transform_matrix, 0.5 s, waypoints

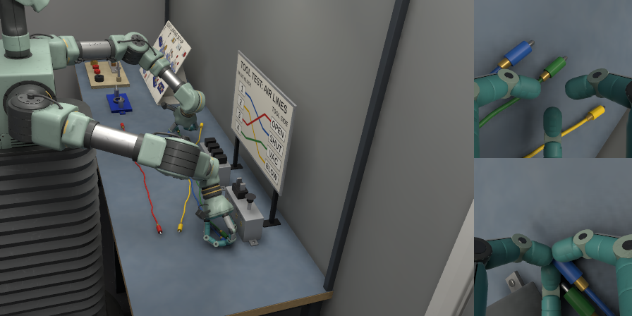R 537 -350 11, 16 -62 -77, -19 74 -64, 7, tips 0 -9 128, 11 2 129, -13 5 132. L 571 345 43, 0 64 -77, -1 77 64, 26, tips 0 21 133, 18 -10 133, -18 -11 133. Base. Camera 102 -1358 974, 34 79 -52, 94 -34 9
right matrix: -0.968 -0.191 0.161 0.537 -0.250 0.744 -0.620 -0.350 -0.001 -0.641 -0.768 0.011; gripper: 0.007; thumb: 0.000 -0.009 0.128; index: 0.011 0.002 0.129; middle: -0.013 0.005 0.132
left matrix: -1.000 -0.006 -0.003 0.571 -0.006 0.769 0.639 0.345 -0.002 0.639 -0.769 0.043; gripper: 0.026; thumb: 0.000 0.021 0.133; index: 0.018 -0.010 0.133; middle: -0.018 -0.011 0.133
base: 0.000 0.000 0.000

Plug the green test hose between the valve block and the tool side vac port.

right matrix: -0.982 -0.144 0.121 0.524 -0.188 0.755 -0.629 -0.361 -0.001 -0.640 -0.768 0.013; gripper: 0.000; thumb: 0.000 -0.008 0.128; index: 0.003 0.002 0.126; middle: -0.003 0.002 0.126
left matrix: -1.000 -0.009 -0.005 0.571 -0.010 0.768 0.640 0.345 -0.002 0.640 -0.768 0.043; thumb: 0.000 0.022 0.132; index: 0.019 -0.011 0.133
